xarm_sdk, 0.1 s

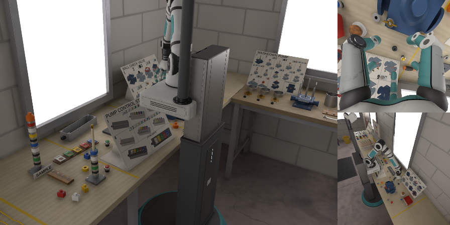R 350 -349 983, 0 1 -100, 56 83 1, 99, tips 0 -58 147, 55 -18 147, 34 47 146, -34 47 147, -55 -18 147. Base. Camera -692 1415 1744, 45 -78 -43, -86 -51 4
arm.set_servo_cartesian([350.4, -349.0, 982.7, 179.6, -0.5, 145.7])
arm.set_gripper_position(534)
arm.move_thumb(0.0, -57.8, 146.8)
arm.move_index(54.9, -17.6, 147.0)
arm.move_middle(34.1, 46.5, 146.5)
arm.move_ring(-33.8, 46.5, 146.5)
arm.move_little(-54.6, -17.5, 146.8)
base.move(0.0, 0.0, 0.0)

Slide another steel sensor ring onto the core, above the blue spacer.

arm.set_servo_cartesian([341.5, -401.2, 970.3, 180.0, 0.1, 143.7])
arm.set_gripper_position(538)
arm.move_thumb(0.0, -58.1, 146.8)
arm.move_index(55.3, -17.6, 147.0)
arm.move_middle(34.4, 46.8, 146.5)
arm.move_ring(-34.1, 46.8, 146.6)
arm.move_little(-55.0, -17.5, 146.8)
